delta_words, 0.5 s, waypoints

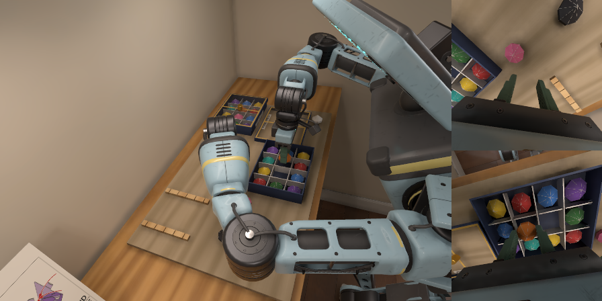R 142 623 687, 0 100 0, -37 0 -93, 38. L -46 624 570, 0 100 0, -97 0 -24, 42. Base. Camera 693, -6 65 76, 100 9 0

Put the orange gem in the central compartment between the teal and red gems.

R down 15 tipaway 0 close 2 L right 0 ccw 1 B500500500
